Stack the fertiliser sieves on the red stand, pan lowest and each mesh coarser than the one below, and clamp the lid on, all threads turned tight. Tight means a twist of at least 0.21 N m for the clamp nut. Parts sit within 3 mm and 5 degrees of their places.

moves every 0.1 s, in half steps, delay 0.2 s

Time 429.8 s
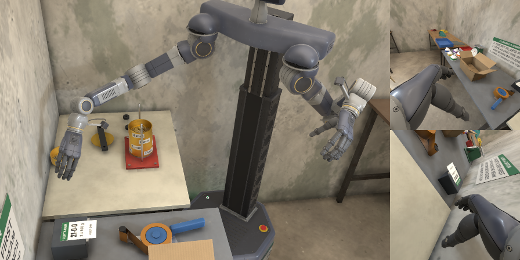C536 R395748533460591490523499403096t515491624i521604625m504603625r487605621l472601604e451701625 L610686504431571488495511599096t515512623i521394624m504394625r487393622l472396602e656711587

R466442583499508494500l500504497e490478548
R463456588499508494500e493480548
R462474589500508496500l499504497e498488544
R464504586500508496500e506502535
R468532577499508494500e510510525
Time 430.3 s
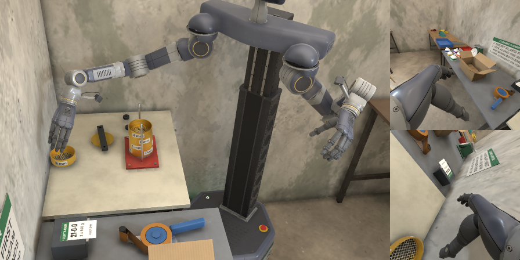C536 R386732555464593491516497401096t515477617i521617618m504616619r487617615l473612597e449696639 L610686504431571488495511599096t515512623i521394624m504394625r487393622l472396602e656711587

R476564560499508494500
R483588541500510496500
R491596525500508496500
R495592516499506497500
R499574509
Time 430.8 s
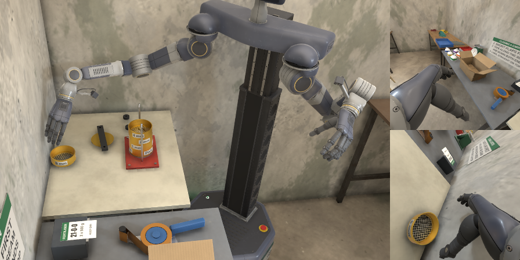C536 R378745573468594494508496400096t515477617i521617618m504616619r487617615l472614595e452700645 L610685504431571488495511599096t515512623i521394624m504394625r487393622l472396602e656711587

R502554504500502500500
R502528501500502500500
hold
hold
hold
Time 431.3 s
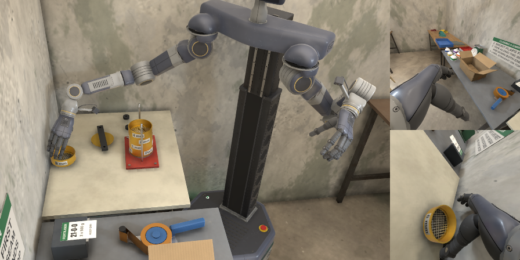C536 R377763576469595494504496400096t515477617i521617618m504616619r487617615l472614595e455706640 L610686504431571488495511599096t515512623i521394624m504394625r487393622l472396602e656711587

R501520506
R499542509500502500500
R498546506e500502486
R501538503
R502520501
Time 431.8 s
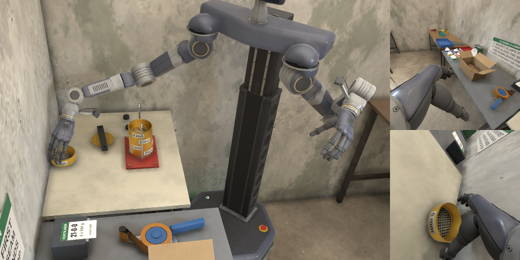C536 R376769576469595495503496400096t515477617i521617618m504616619r487617615l472614595e455707639 L610686504431571488495511599096t515512623i521394624m504394625r487393622l472396602e656711587

hold
hold
Rt500504502i500494503m500496502r500498502l500496503
Rt500512506i500487507m500488506r500490507l500489508
Rt500511506r500489506
Rt500508504i500494503m500490504r500488504
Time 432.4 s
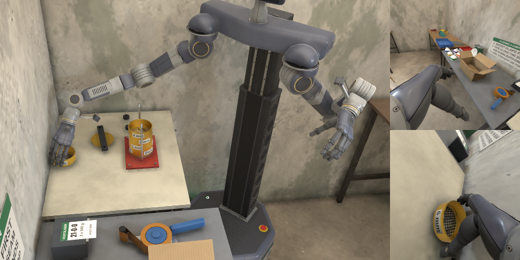C536 R376773577469595495503496400096t515479618i521613620m504614620r487616616l472611597e455707637 L610685504431571488495511599096t515512623i521394624m504394625r487393622l472396602e656711587

Rt500499500i500501499m500497501r500494501l500496502
Rt501505501i500497501m500498500r500494500l500496502
Rt501509503i500495502m500498500
Rt501510503
Rt500510503i500495502
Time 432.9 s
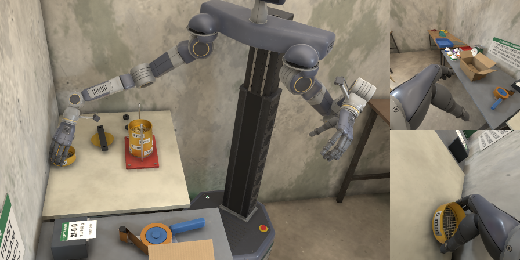C536 R377773576469595495503496400096t515485622i521607624m504603625r487601621l472600604e455707637 L610686504431571488495511599096t515512623i521394624m504394625r487393622l472396602e656711587

hold
hold
R503490499t501510502i499494502m500499500
R503480499t501511503i499493503m500498501
R501472503t501513504i499489503m500493501r500495500l501496502
R499468502t500508502i500492502m500493500
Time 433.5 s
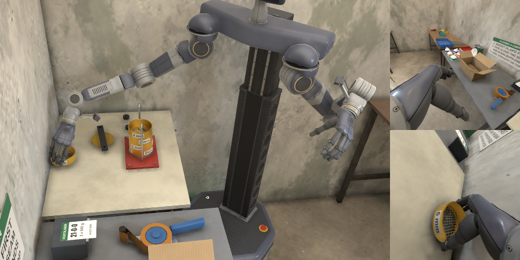C536 R377772577469595495503496400096t515489623i521606624m504602625r487600621l472599605e455707637 L610686504431571488495511599096t515512623i521394624m504394625r487393622l472396602e656711587

R502476501t499506502i500495502m500494500
Rt499505502i500496501m500495500
Rt499505502i500497501m500496500
Rt499508502m500495500
R503498499t500512503i500494501m500496500
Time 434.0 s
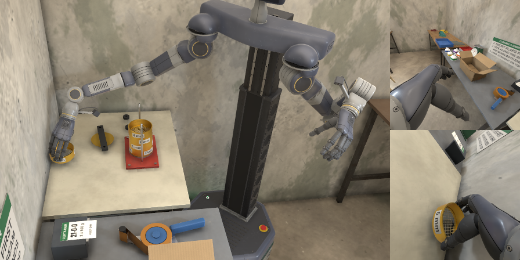C536 R377767577469595495503496400096t515487623i521603625m504602625r487595621l473596607e455706640 L610685504431571488495511599096t515512623i521394624m504394625r487393622l472396602e656711587

R517500496500506500500t500498500i500501500m500504500r500507500l499506497
R530502493498512499500
R530500493497510501500t501494499r500506500
R517500496t502496499
Rt501499500
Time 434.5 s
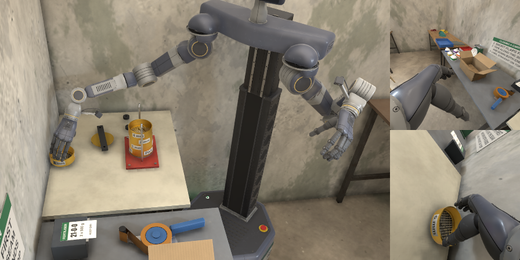C536 R380767576469595496499495400092t514494625i521601626m504600625r487600621l472600605e458709643 L610686504431571488495511599096t515512623i521394624m504394625r487393622l472396602e656711587

hold
Rt500495498i500507497m500507498r500507499l500505497
R502494501t500486493i500513493m500515493r500514495l501511492
R502492501t499486493m500514494l500511492
R502494501t500492495i500510494r500508495l500508494
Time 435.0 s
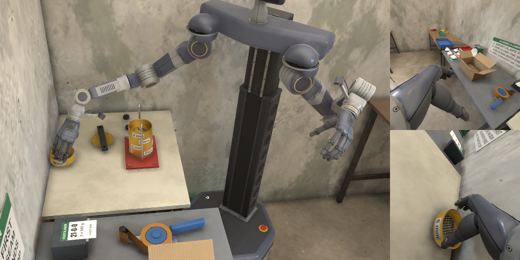C536 R381768575469595496497495400096t515490624i521602625m504603625r487604621l472603603e459711644 L610686504431571488495511599096t515512623i521394624m504394625r487393622l472396602e656711587

R502494501i500505497
R501494503
R498496503
R491498504500496504500
R484502506500494507500
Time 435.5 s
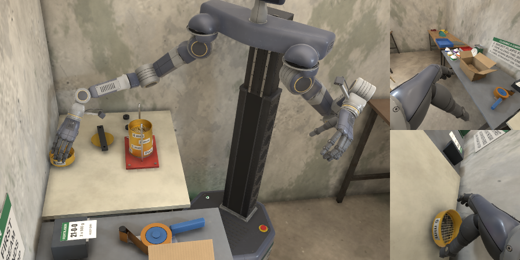C536 R382766575469595496497495400096t515478617i521616618m504617619r487617615l472614595e459711644 L610686504431571488495511599096t515512623i521394624m504394625r487393622l472396602e656711587

R481504507501494506500
R482504505501494506500
R487508506501494506500
R491512506501496506500
R495512504
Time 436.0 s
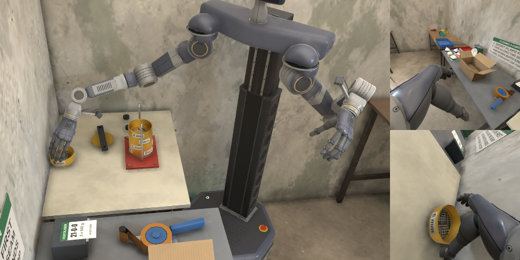C536 R377767576465593495502495400096t515478617i521616618m504617619r487617615l472614595e457709642 L610686504431571488495511599096t515512623i521394624m504394625r487393622l472396602e656711587

R499514502
R502516501
R503516499
R502516501
R502512501
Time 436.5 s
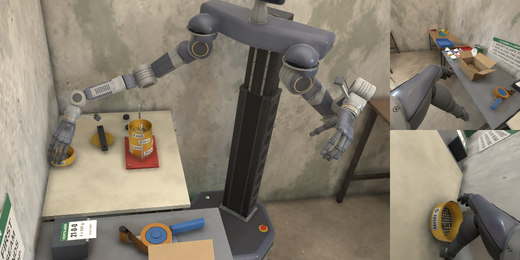C536 R375771577463593495504496400096t515478617i521616618m504617619r487617615l472614595e457709640 L610686504431571488495511599096t515512623i521394624m504394625r487393622l472396602e656711587

R502506501
hold
hold
Rt500501501i500497502m500497502r500498501l500498502
Rt500509505i500489506m500489506r500490506l500490507
Rt500511506i500488507m500488506r500489506l500489508
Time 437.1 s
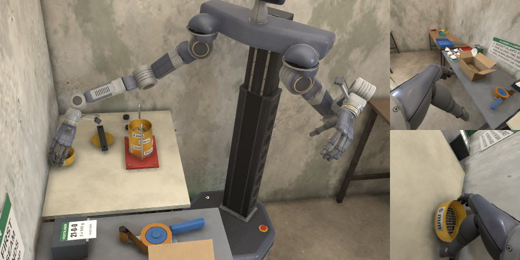C536 R375774577463593495504496400096t515478617i521616618m504617619r487617615l472614595e457709638 L610686504431571488495511599096t515512623i521394624m504394625r487393622l472396602e656711587

Ri500488505m500488504r500489505l500490506
Rt500508503i500501499m500490501r500490502l500493504
Rt500503500i499499500m500502499r500496501l500498501
Rt500508502i499496502m500503500
Rt500510502i499491503m500500501
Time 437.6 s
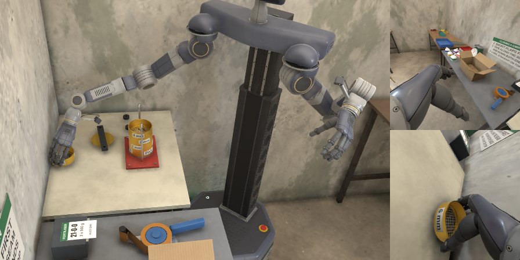C536 R375774577463593495504496400096t515486622i521607623m504602625r487603622l472601604e457709638 L610686504431571488495511599096t515512623i521394624m504394625r487393622l472396602e656711587

Ri500491503
Rt500510502i500489503m500497500r500499500l500499501
Ri500491503m500498500
hold
hold
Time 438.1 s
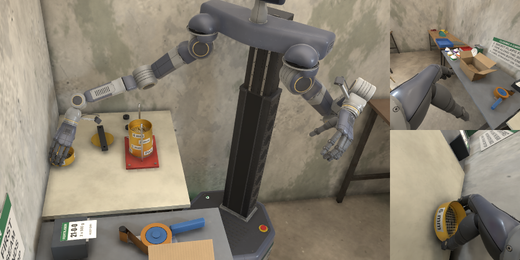C536 R375774577463593495504496400096t515490623i521606624m504603626r487602622l472602604e457709638 L610686504431571488495511599096t515512623i521394624m504394625r487393622l472396602e656711587

R513500501
R531500501
R542500498
R547500497
R550500496e528520530
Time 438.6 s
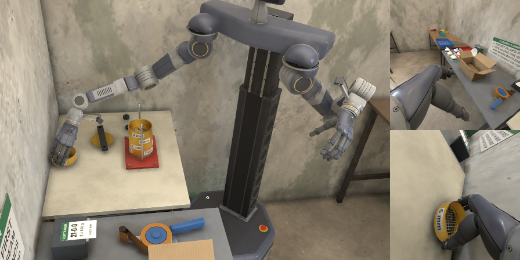C536 R378774577463593495504496400096t515490623i521607624m504602626r487601622l472600605e460712641 L610686504431571488495511599096t515512623i521394624m504394625r487393622l472396602e656711587

R550500496e527518529
R544500498
R539500499
R526500500
hold
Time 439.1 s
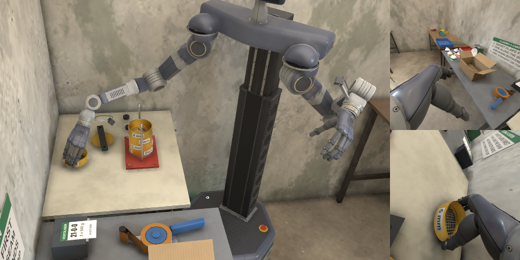C536 R391774576462593495504496400096t515490623i521607624m504602626r487601622l472600605e468718649 L610686504431571488495511599096t515512623i521394624m504394625r487393622l472396602e656711587

R502500501
hold
Rt500507502i500492503
Rt500503500i500496501m500499500
R500498500t500499500i500499500m500501500r500501500
Rt500499500i500501499m500502500r500502500l500502499
Rt500497500i500504498m500504500r500504500l500503498
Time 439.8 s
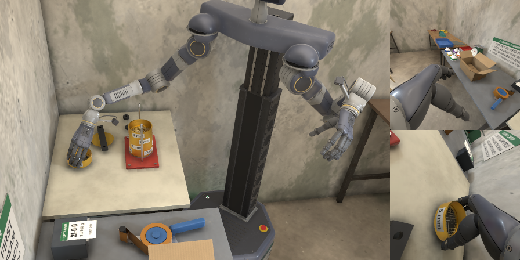C536 R394774576463593495504496400096t515489623i521609623m504603625r487601622l472600605e470719650 L610686504431571488495511599096t515512623i521394624m504394625r487393622l472396602e656711587

R502498501500500496500t500497500i500505498m500504499r500505499l500504498
R502498501500502488500t501491496i500509494m500510495r500510496l500509494
R499496502499504483500t501489494i500506496m500508496r500509495l500510493
R499498502500506478500t500493496i500501499m500505497l500507495
R499498502501506477500t500499499i500497502
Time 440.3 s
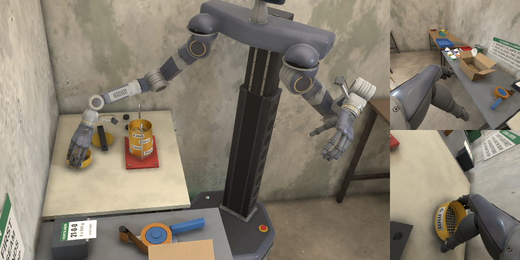C536 R394774576467594495503496400096t515483621i521614620m504609624r487608621l472604602e469718649 L610686504431571488495511599096t515512623i521394624m504394625r487393622l472396602e656711587

R499498502502506475500t500502500l499504497
R499496502501506479500t500502500
R499496502500504486500t500502500
R501498503499502490500
hold
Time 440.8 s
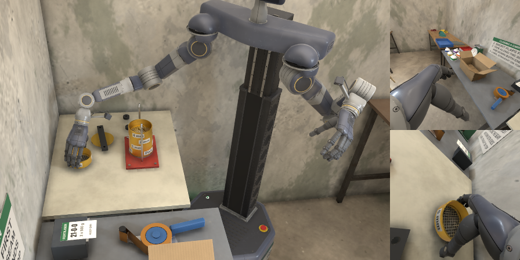C536 R394774576487599497497497400096t515479618i521614620m504614621r487614617l472610598e462713645 L610686504431571488495511599096t515512623i521394624m504394625r487393622l472396602e656711587

hold
Rt500501501i500496502m500497502r500499501l500496503
Rt500509505i500489505m500489504r500490505l500487508
Rt500510505i500488505m500488504r500489505
Rt500511504i500501499m500489502r500489503l500496503
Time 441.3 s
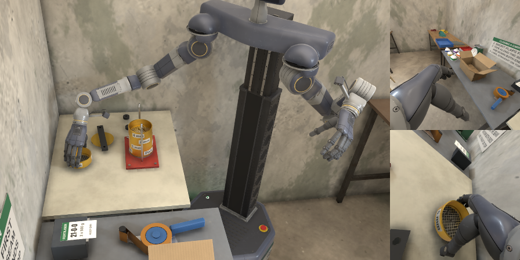C536 R394774576492600497496497400096t515481619i521612621m504612622r487614617l472608600e461712644 L610686504431571488495511599096t515512623i521394624m504394625r487393622l472396602e656711587

Rt500502501m500493501r500493501l500498501
Rt500498499i500502499m500499500l500501500
Rt500507501i500494503m500496501r500499500
Rt500520503i500488504m500494501
Rt500525504i500487504m500492501
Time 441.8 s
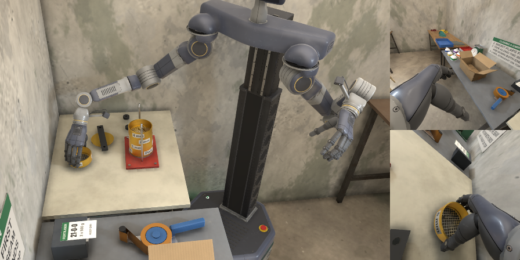C536 R395774576492600497496497400096t515487622i521609622m504602625r487600622l472599605e461712644 L610686504431571488495511599096t515512623i521394624m504394625r487393622l472396602e656711587

Rt500521503m500490501
Rt500528504i499482504m501481499r500495500l501496502
R502498501r500491500l501493503
R502494501t500529503
R502490501t500531504m501483500r501497500
R502486501
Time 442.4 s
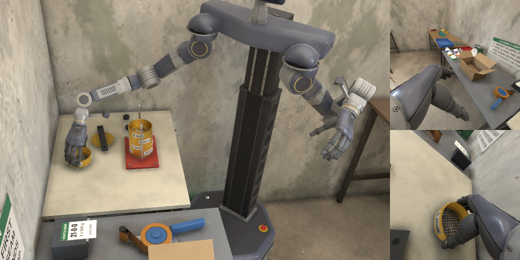C536 R395773576492600497496497400096t515490623i521603625m504601625r487597622l472597606e461712644 L610686504431571488495511599096t515512623i521394624m504394625r487393622l472396602e656711587

R502482501
R501480503
R502478501i499485503
R502480501
R500488500
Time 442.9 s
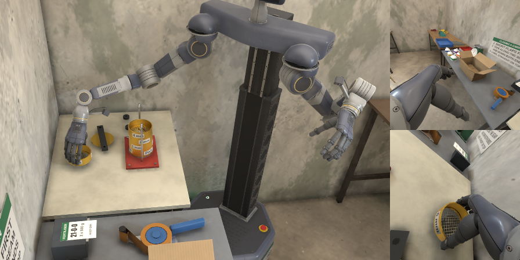C536 R395770576492600497496497400096t516489623i521602625m504601625r487597621l473593608e461712645 L610685504431571488495511599096t515512623i521394624m504394625r487393622l472396602e656711587

R500494500
hold
hold
R502484501t498532504r501497501
R502470501
